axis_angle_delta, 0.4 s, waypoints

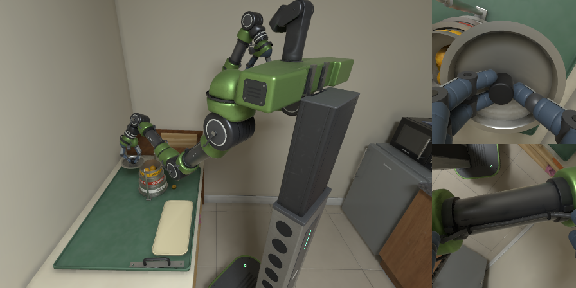R 275 -197 1513, 0 0 -100, 100 0 0, 126, tips 0 -75 146, 12 74 147, -12 74 147. L 704 289 1058, -1 0 -100, 52 86 0, 13, tips 0 15 144, 12 -15 146, -12 -15 146. Base. Camera -289 667 1697, 61 -63 -48, -71 -70 3

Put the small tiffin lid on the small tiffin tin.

right position: 0.0 0.0 0.0
left position: -2.3 -7.5 -1.4; rotation: -0.87 0.50 0.03 0.2; gripper: 0.0; thumb: 0.0 -1.9 -0.9; index: 0.0 1.6 -0.7; middle: 0.0 1.6 -0.7
base: 0.0 0.0 0.0
